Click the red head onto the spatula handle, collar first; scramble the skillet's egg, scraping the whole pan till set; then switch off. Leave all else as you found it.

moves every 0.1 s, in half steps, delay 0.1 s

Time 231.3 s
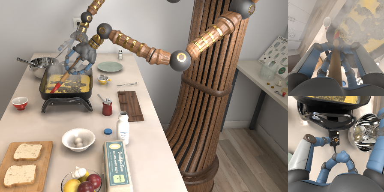C529 R388676693473588462418500558055t500463679i641500660m500538678r526500613e468544769 L413651577438577489489506599020t500520678i521500679m501480678r481500678e556619559

L551490506500500493500t498483490e514508488
L567486514502500491500t498482490e519508482
L575484514503500487500t498482490e518508486
L572474515503500482500t498482490e505498491
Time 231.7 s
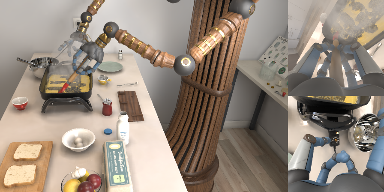C529 R387676693473588462418500558055t500463679i641500660m500538678r526500613e468544769 L425650579441580489490506599020t500520678i521501679m500480678r481500678e562623556

L563460513504500478500t498482490e486478492
L551446516504500475500t498482490e468458496
L540434533505500471500t498482490i470500481e447440507
L529440548507500465500t498482489r528500482e432430523
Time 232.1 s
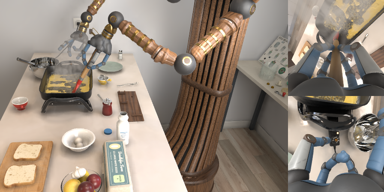C529 R388676693473588462418500558055t500463679i641500660m500538678r526500613e468544769 L438641582455589492491505599020t500520678i521500679m500480678r481500678e562621554

L515462549509500459500t498482489e421422540
L506488542508500460500t498482489e430430545
L503512522504500478500t498482490
L506522505501500498500t498482490
